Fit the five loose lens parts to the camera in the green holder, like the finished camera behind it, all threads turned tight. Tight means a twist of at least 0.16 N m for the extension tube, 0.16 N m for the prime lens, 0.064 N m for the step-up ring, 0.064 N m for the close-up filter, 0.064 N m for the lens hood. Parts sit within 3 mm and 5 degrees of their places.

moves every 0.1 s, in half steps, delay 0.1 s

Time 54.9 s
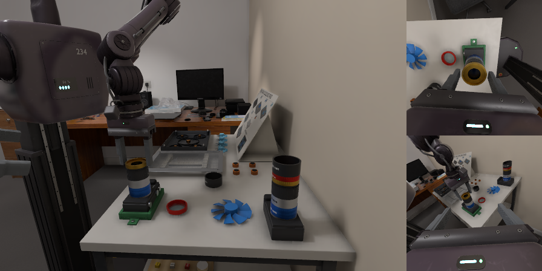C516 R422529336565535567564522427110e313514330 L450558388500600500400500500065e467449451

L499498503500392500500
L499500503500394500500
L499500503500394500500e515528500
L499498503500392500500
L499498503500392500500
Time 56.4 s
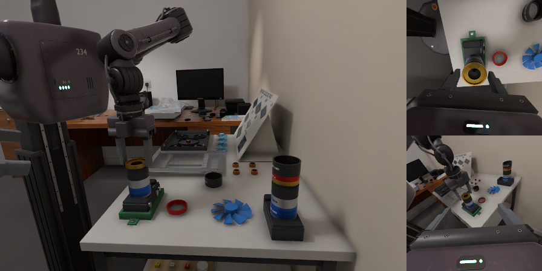C516 R422529336565535568564522427110e313514330 L450558388500600500600500495065e475462453

L499498503500438500500
L501498502500478500500
L499500503
L497500503500500500487
hold
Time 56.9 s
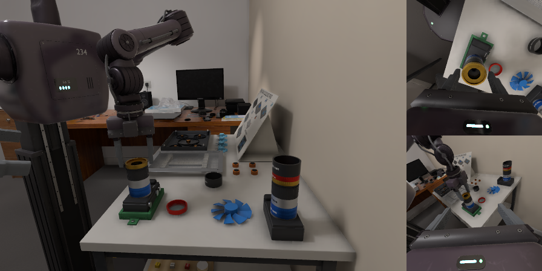C516 R422529336565535568564522427110e313514330 L450558388500600500597500523065e475465453

hold
hold
hold
hold
L499498503498508501500
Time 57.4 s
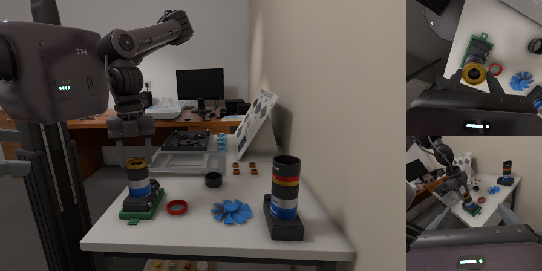C516 R422529336565535568564522427110e313514330 L450558388500600500597500523057e475465453

L499498503500546500494
L499498503500586500500e489474494
L499498503500602500500
L499498503500606500500
L499498503500606500500e484472494
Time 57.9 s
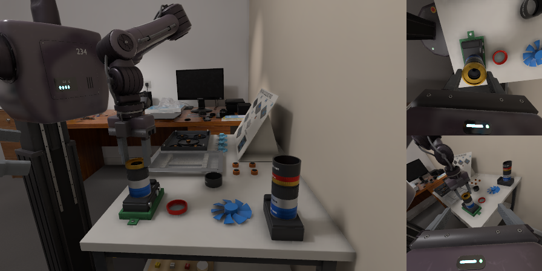C516 R422529336565535568564522427110e313513330 L450558388500600500587500451057e473459453

L499498503498606501500
L499498503500606500500
L499498503500606500500e478470490
L499498503500606500500
L499498503500606500500
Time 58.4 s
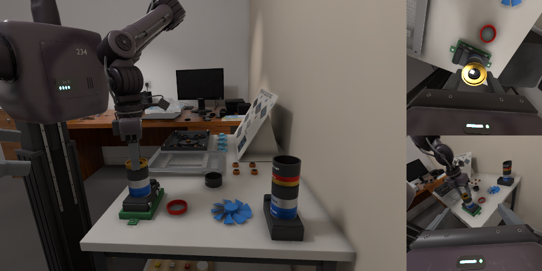C516 R422529336565535568564522427110e313514330 L450558388500600500504500400057e468451451

L499498503500606500500e476472491
L499498503500606500500
L499498503499606498500
L499498503498606501500e472472491
L499498503500608500500
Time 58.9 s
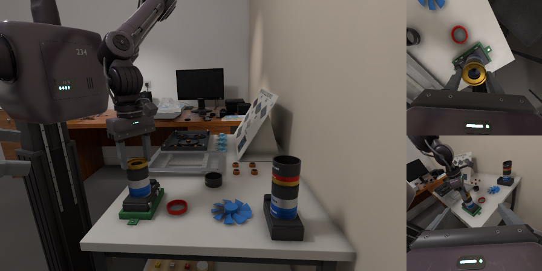C516 R422529336565535568564522427110e313514330 L450558388500600500417500444057e461443450

L499498503500608500500
L499498503500606500500
L499498503500602500500
L499498503500590500500
L499498503498576501500e491496495
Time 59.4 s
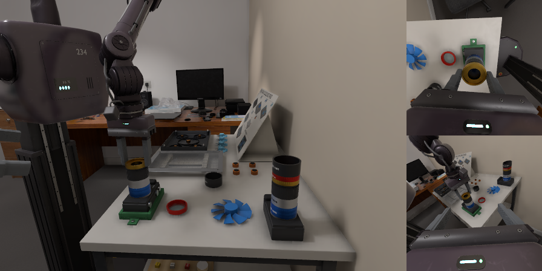C516 R422529336565535568564522427110e313514330 L450558388500600500407500536057e454437447

L499498503498558501500
L499498503500540500500e503504497
L499498503500522500504
hold
hold
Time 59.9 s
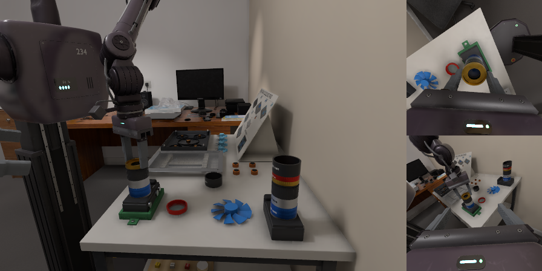C516 R422529336565535568564522427110e313514330 L450558388500600500423500563057e454437447

hold
hold
hold
L499498503500502500521
hold
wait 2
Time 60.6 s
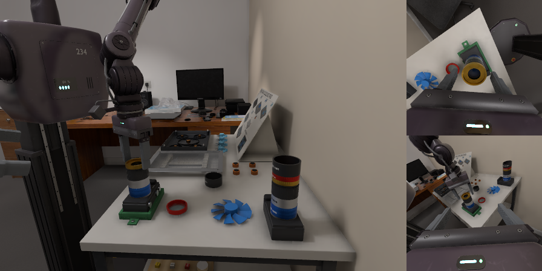C516 R422529336565535568564522427110e313514330 L450558388500600500423500564078e454437447

L501492506494498501500
L501480513486494504500
L508476523477492508500
L519484533469492509500
L535504535466492513500e574536607
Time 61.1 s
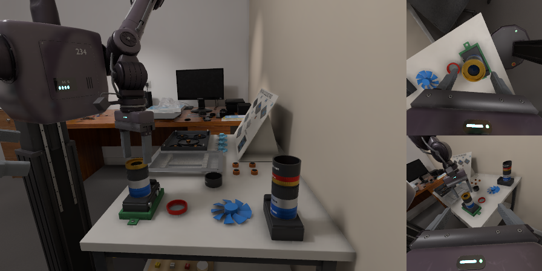C516 R422529335565535568564522427110e313514330 L451555391496599487420505560078e461435462

L553528526471488518500e593582610
L566552510478486519500e587610586
L569568489483486516500e569618552
L562574472490488511500e551616517
L554578463497488508500e535612486
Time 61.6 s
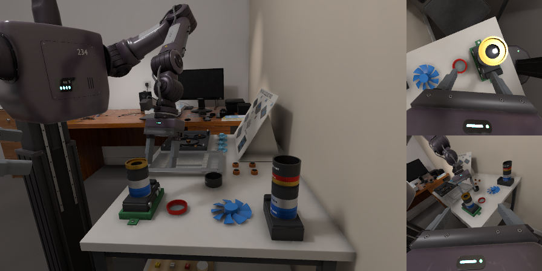C516 R422529336565535567564522427110e313514330 L468567393485592464413505549078e482463481

L541574464499488507500e520586471
L525564478500488504500
L513540490501492502500
L504516498
L501500502498498501500
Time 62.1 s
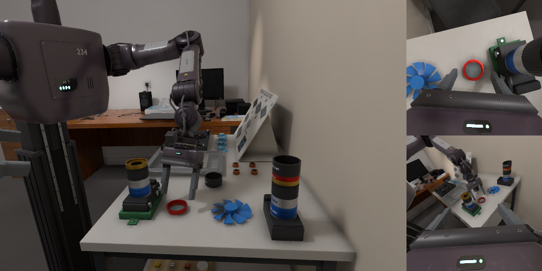C516 R422529335565535568564522427110e313514330 L476583386483591463409500541078e484477476

hold
L498498501
L497502499
L498508496
L497516493
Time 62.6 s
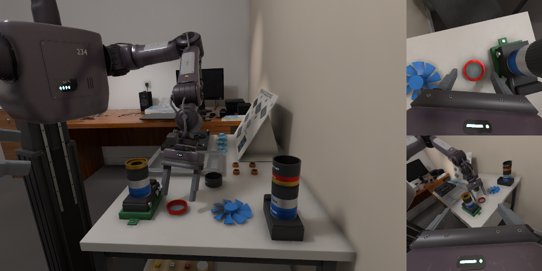C516 R422529336565535568564522427110e313514330 L476584386483591462409500540078e484478475

L494522492
L495520494
L496514495
L497510499
L498504501
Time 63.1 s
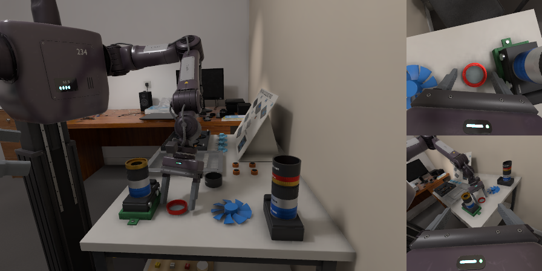C516 R422529336565535568564522427110e313514330 L475589383483591462409500541078e484482472

hold
L499496503500500500474
hold
hold
hold
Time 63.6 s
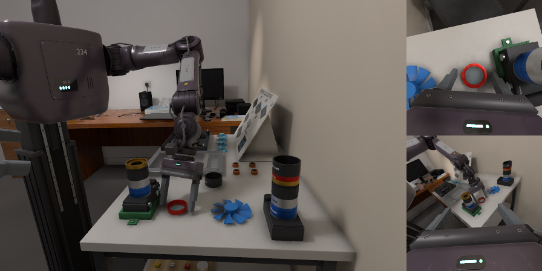C516 R422529336565535568564522427110e313514330 L475589383483591462409500541071e484482472

hold
hold
hold
L499500503500500500495
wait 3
L499478503502490499500
L500454504504480500500
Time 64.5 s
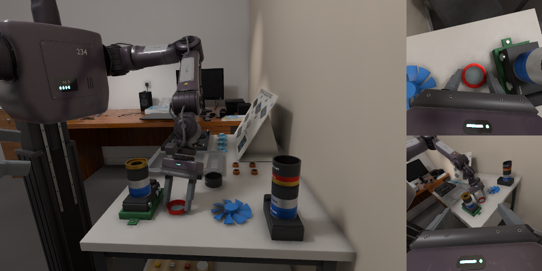C516 R422529335565535568564522427110e313514330 L475588383484591462407500538057e484481472

L500436504504474500500
L497428508504468500500
L495424509504466498500
L495424509502466499500
L491426510502466499500
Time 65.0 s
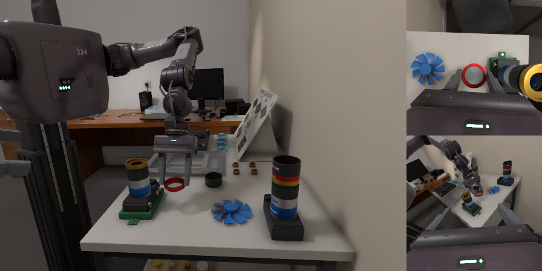C516 R422529336565535568564522427110e313514330 L475568385496593462400500509057e484471479

L488428512502466499500e491462509
L481434511499466498500e489460505
L472440510498466496500
L462454513498466496500
L456468513498466496500
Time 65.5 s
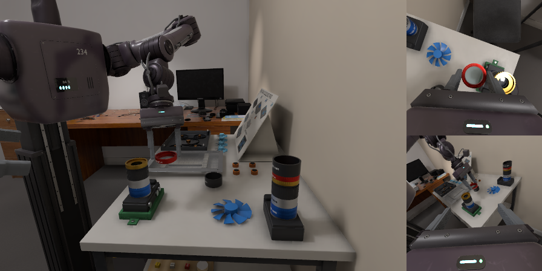C516 R422529336565535568564522427110e313514330 L468551388511592463403502476057e481461480

L454484514497466497500
L454496514495466498500
L464506512496472502500
L477512508497480503500
L489508505497490503500
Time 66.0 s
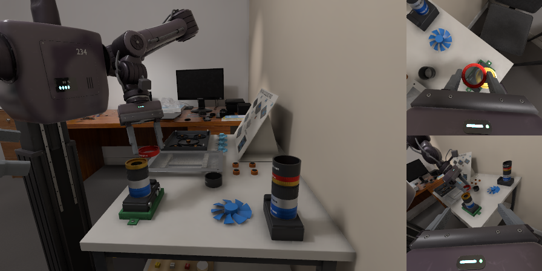C516 R422529335565535568564522427110e313514330 L458551390521591464413501450057e480460473

L497502503
hold
hold
L491498500
L482500495
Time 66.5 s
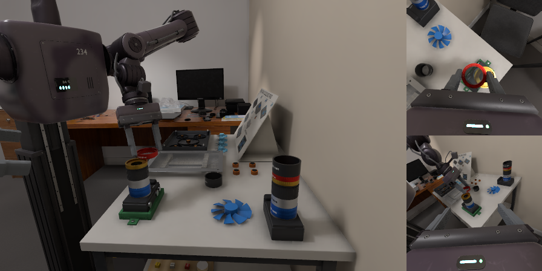C516 R422529336565535568564522427110e313514330 L457551390521591464414500449057e480460472

L475502494
L475502494
L478502495
L482504495
L488504499
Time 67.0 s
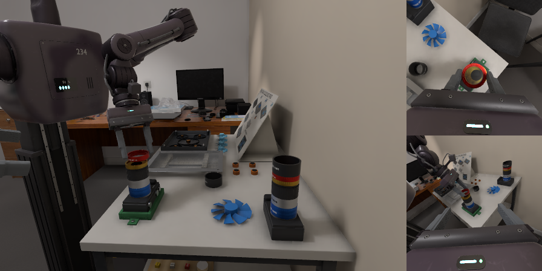C516 R422529336565535568564522427110e313514330 L451552387521591464414500450057e478460466

L494506501
L497506503
L499506503
L499506503
L499504503
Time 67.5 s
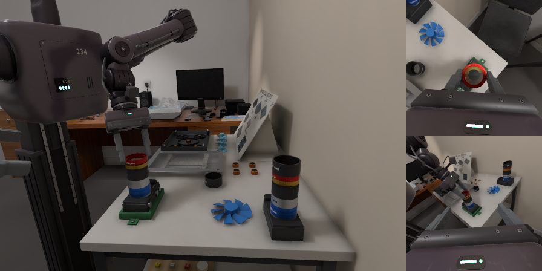C516 R422529336565535568564522427110e313514330 L451554387521591464414500449057e479461465

hold
L499500503
hold
hold
L499500503500500500511
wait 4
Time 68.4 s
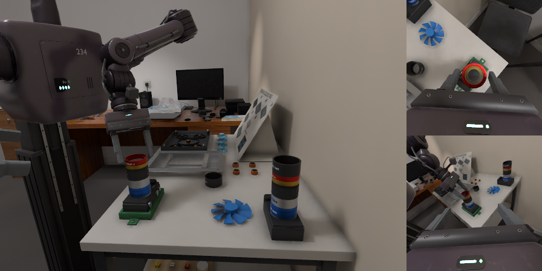C516 R422529336565535568564522427110e313514330 L451555387521591464414500449068e479462465

hold
L499498503504494505500
L500498504514484511500
L498498505520478515500
L498500505521476517500
L498500505522476519500e491500475
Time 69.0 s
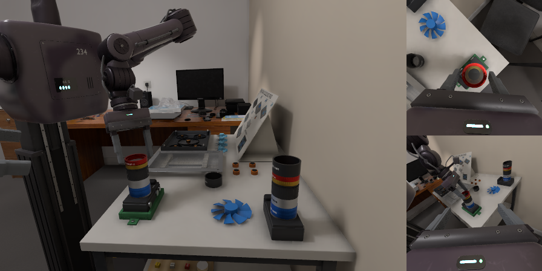C516 R422529336565535568564522427110e313514330 L450555388516596477421499439068e477462460

L498500505522474519500
L498500505520474520500e483486472
L495500504519476518500
L497500503515460513500e492502477
L498502505508428507500e494498487
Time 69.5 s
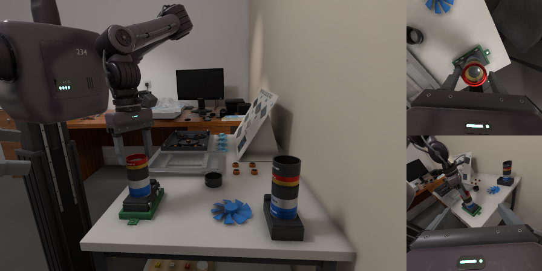C516 R422529336565535568564522427110e313514330 L450555388502600498439500421068e474461454

L502500504501406502500
L499498503499402498500e499500498
L499498503500400500500e497496497
L499498503500400500500e498500496
L498498501500400500500e499498498
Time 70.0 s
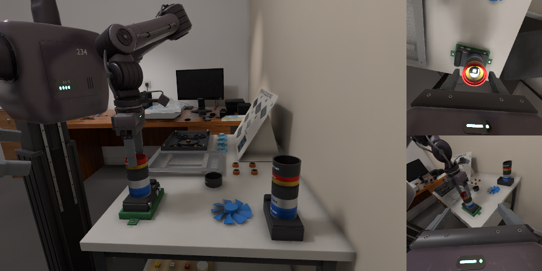C516 R422529336565535568564522427110e313514330 L450555388500600500523500403068e474460454

L499500503499400498500e501504497
L499500503499400498500e499498498
L499498503498400501500e499502498
L499498503500398500500e499500498
L499500503500400500500e498500496
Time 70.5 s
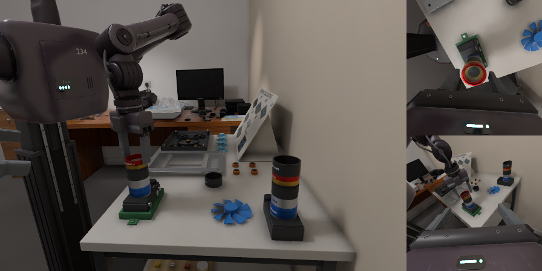C516 R422529336565535568564522427110e313514330 L450555388500600500593500463068e474460454

L499498503500400500500
L499498503500400500500e499500498
L500500504500422500500
L499498503500462500500
hold
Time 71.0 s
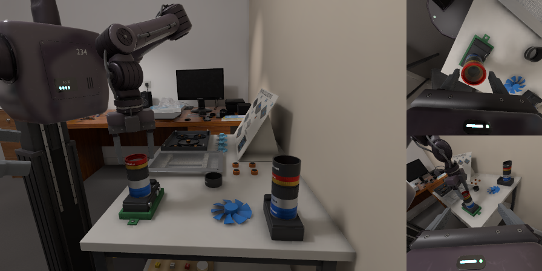C516 R422529336565535568564522427110e313514330 L450555388500600501590500543068e474461454

hold
L500500504499502498484
hold
hold
hold
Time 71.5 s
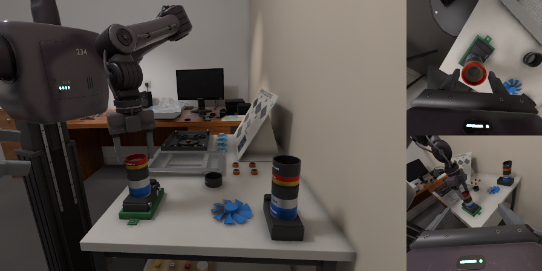C516 R422529336565535568564522427110e313514330 L450555388501600500590499544057e474461454

hold
hold
L499498503500500500494
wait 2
L499500503500530500500e494488496
L499500503500564500500
L499500503500588500500
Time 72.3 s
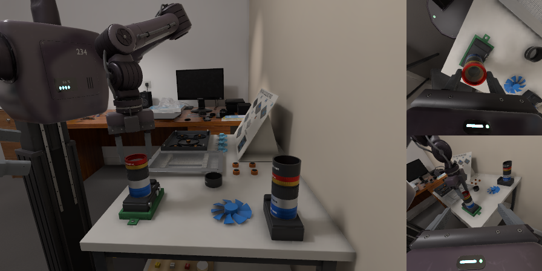C516 R422529336565535568564522427110e313514330 L450555388501600500598499522057e473459454

L499500503501600502500e485474496
L499500503501606502500
L499500503500608500500
L499498503500608500500e482472493
L499498503500608500500
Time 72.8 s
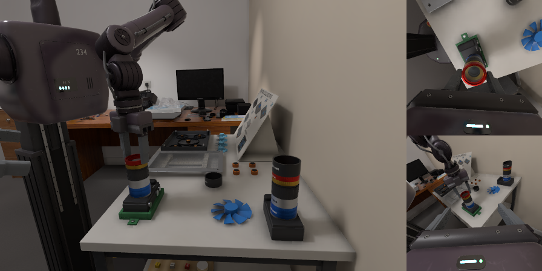C516 R422529336565535568564522427110e313514330 L450555388501600500571500430057e469451453

L499498503500608500500e477470493
L499498503500608500500
L499498503500608500500
L499498503500606500500e471472489
L499498503500606500500
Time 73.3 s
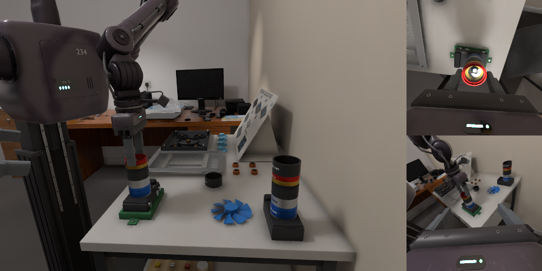C516 R422529336565535568564522427110e313514330 L450555388500600500476500403057e463443451

L499498503500608500500
L499498503500608500500
L499498503500608500500e465474485
L499498503499608498500
L499498503499606498500
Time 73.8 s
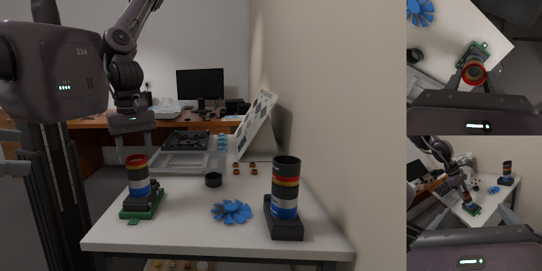C516 R422529336565535568564522427110e313513330 L450555388500600500404500471057e454436449

L499498503500606500500e483492492
L499498503500608500500e496500495
L499498503500608500500e498502496
L499498503500600500510e501502497
L499498503500562500509
